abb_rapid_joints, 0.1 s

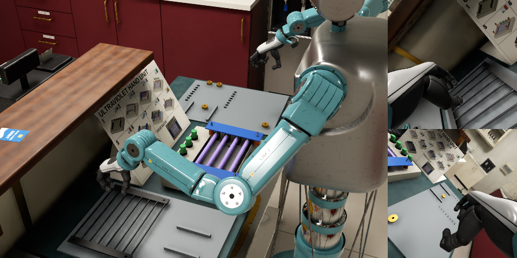R joints 91 107 -108 125 68 -35 16, 345 -440 203, 0 0 -100, 98 17 0, 34, tips 15 13 110, 15 81 111, 6 43 74. L joints 33 36 -15 87 33 -70 11, 569 363 155, 0 0 -100, -100 0 0, 30, tips 15 -24 124, 23 -69 125, 7 -70 125. Torso joints 359. Base. Camera -57 1240 1070, 33 -76 -56, -92 -38 -2
T_ROB_R: MoveAbsJ [91.2,106.9,-108.5,125.1,67.6,-35.4,16.4], vmax, fine, tool0;
T_ROB_R: g_MoveTo 34.4;
T_ROB_R: Set_thumb [15.4,12.9,110.1];
T_ROB_R: Set_index [15.0,81.1,110.9];
T_ROB_R: Set_middle [6.1,43.4,74.3];
T_ROB_L: MoveAbsJ [32.9,35.9,-15.1,87.5,33.1,-70.0,11.4], vmax, fine, tool0;
T_ROB_L: g_MoveTo 30.2;
T_ROB_L: Set_thumb [14.8,-24.1,124.3];
T_ROB_L: Set_index [23.5,-68.9,125.3];
T_ROB_L: Set_middle [6.8,-69.6,125.1];
Set_torso [358.6];
Set_base [0.0,0.0,0.0];

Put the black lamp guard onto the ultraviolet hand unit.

T_ROB_R: g_MoveTo 34.2;
T_ROB_R: Set_thumb [14.9,12.2,110.4];
T_ROB_R: Set_index [15.0,81.0,111.0];
T_ROB_R: Set_middle [6.1,43.4,74.4];
T_ROB_L: MoveAbsJ [32.5,35.0,-15.6,85.9,32.3,-68.2,11.2], vmax, fine, tool0;
T_ROB_L: g_MoveTo 35.2;
T_ROB_L: Set_thumb [14.8,-20.1,124.3];
T_ROB_L: Set_index [23.5,-72.9,125.3];
T_ROB_L: Set_middle [6.8,-73.6,125.1];
Set_base [0.0,0.2,0.0];
